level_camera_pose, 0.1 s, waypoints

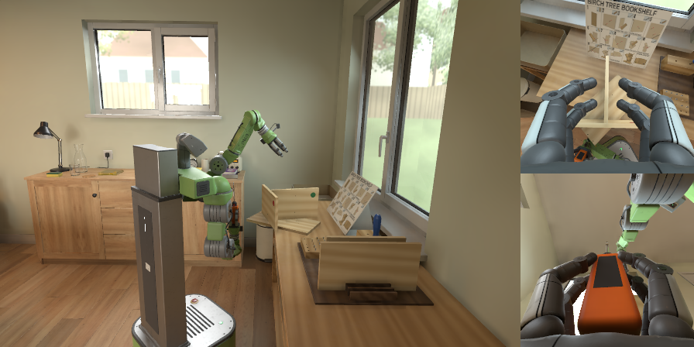R -150 582 1714, -1 -100 1, 0 -1 -100, 28, tips 18 -21 144, 18 23 145, -18 27 146, -18 -24 145. L 124 220 1650, 66 73 16, 24 0 -97, 30, tips 19 23 146, 18 -23 146, -18 -23 146, -18 23 146. Base. Camera 1362, 0 20 98, 100 -1 0
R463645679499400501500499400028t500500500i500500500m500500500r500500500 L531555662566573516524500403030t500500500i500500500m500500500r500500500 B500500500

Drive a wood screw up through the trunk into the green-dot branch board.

R462652678499400501500499400014t499535481i503451468m503448468r503549468 L531562662
